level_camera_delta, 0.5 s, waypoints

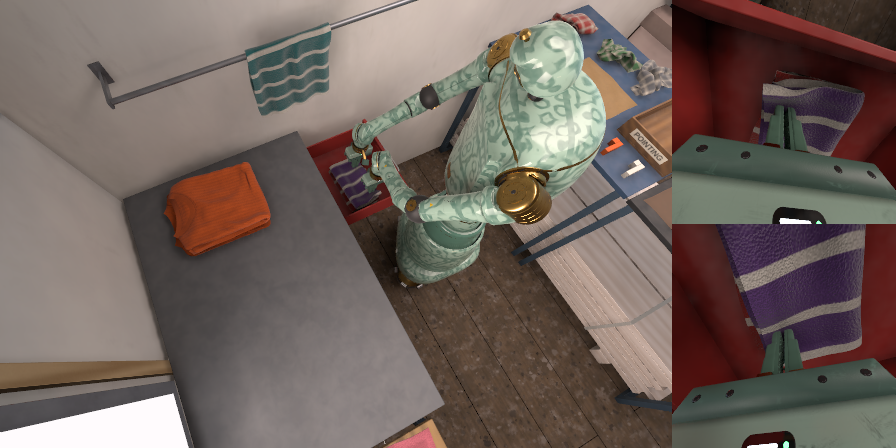R 96 1310 810, -10 99 -6, -89 -12 -44, 4. L 164 1308 683, -9 99 -5, -89 -11 -44, 4. Base. Camera 1996, 1 93 37, 100 -1 0

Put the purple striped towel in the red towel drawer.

R403502451479500542503 L403503453478500542503 B500500500
